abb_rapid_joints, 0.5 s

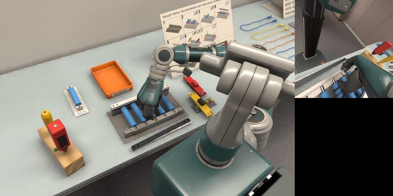R joints 79 60 -82 115 118 -77 -63, 377 -124 96, -5 -4 -100, -43 90 -1, 30, tips 15 24 124, 23 69 126, 6 69 126, -10 40 66, -21 39 59. Torso joints 682. Base. Camera -61 294 865, 50 -43 -75, -61 -79 6
MoveAbsJ [79.0,60.3,-82.1,115.4,118.1,-76.7,-63.3], vmax, fine, tool0;
g_MoveTo 30.5;
Set_thumb [15.3,23.8,124.2];
Set_index [23.2,69.5,125.6];
Set_middle [6.2,69.1,125.6];
Set_ring [-9.7,40.4,66.2];
Set_little [-21.4,38.9,59.4];
Set_torso [682.2];
Set_base [0.0,0.0,0.0];

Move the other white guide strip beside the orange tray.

MoveAbsJ [79.7,70.7,-84.4,123.8,93.9,-53.0,-12.4], vmax, fine, tool0;
Set_thumb [15.4,23.7,124.1];
Set_index [23.2,69.5,125.5];
Set_middle [6.1,69.1,125.6];
Set_ring [-9.7,40.4,66.3];
Set_little [-20.7,39.2,59.7];
Set_torso [684.0];
